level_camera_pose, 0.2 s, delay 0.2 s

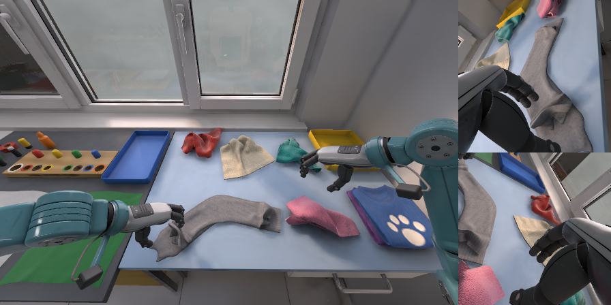R 238 357 277, -6 100 5, -76 -8 64, 56, tips 15 11 125, 21 82 125, 4 82 126. L -167 445 174, 0 100 0, -78 0 -63, 67, tips 15 -6 124, 21 -87 125, 4 -88 125. Base. Head 0 43. Camera 1219, 0 68 73, 100 0 0
R560589319494600505424492564056t500500500i500500500m500500500 L458611293500600500422500437067t500500500i500500500m500500500 B500500500 E500500

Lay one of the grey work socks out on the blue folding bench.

R560590319494600505424492564057m500501499
